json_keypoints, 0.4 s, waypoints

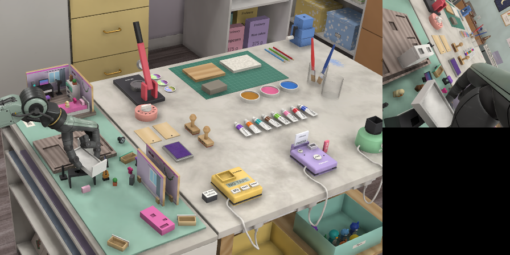R 506 20 867, 20 -30 -93, 87 50 3, 33, tips 20 20 148, 20 91 150, 8 54 75, -14 52 67. Camera 251 -1519 1951, 30 79 -53, 95 -32 5
{"arm": {"points": [482.2, 55.7, 979.6, 483.1, 7.1, 866.8, 528.9, 33.6, 868.1], "thumb": [19.6, 20.3, 148.4], "index": [19.6, 90.9, 149.9], "middle": [8.0, 53.9, 75.5], "ring": [-14.2, 52.0, 67.4]}}

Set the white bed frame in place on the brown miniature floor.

{"arm": {"points": [432.3, 202.1, 970.7, 433.3, 138.8, 867.1, 469.8, 148.0, 868.6], "thumb": [20.4, 28.4, 147.6], "index": [20.4, 83.1, 149.1], "middle": [7.9, 53.9, 75.4], "ring": [-14.3, 52.1, 67.4]}}
